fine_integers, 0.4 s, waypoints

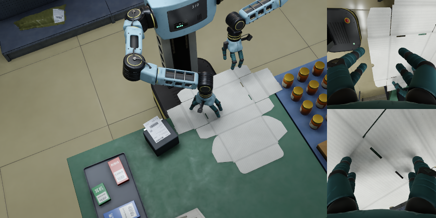R 485 -85 806, 0 0 -100, -68 -73 0, 112, tips 19 -66 132, 19 67 131, -19 67 131, -19 -65 132. L 343 120 877, 20 -13 -97, 98 -1 20, 63, tips 19 40 131, 19 -39 131, -19 -39 131, -19 39 131. Base. Camera 1303 -438 2368, -50 9 -86, 37 92 -12
48544,-8476,80614,29189,-11511,-47,11170,1866,-6558,13163,1857,6737,13090,-1857,6660,13109,-1857,-6496,13199,34318,12014,87708,20768,20312,749,6307,1856,3981,13101,1857,-3947,13118,-1857,-3947,13118,-1857,3942,13121,0,0,0

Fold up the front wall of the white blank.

50534,-5631,80187,31400,-702,-5,11170,1866,-6647,13064,1857,6634,13116,-1857,6655,13139,-1857,-6622,13087,34142,7558,84379,20684,20011,941,6343,1856,4002,13102,1857,-3968,13128,-1857,-3967,13128,-1857,3962,13131,19,-9,-3
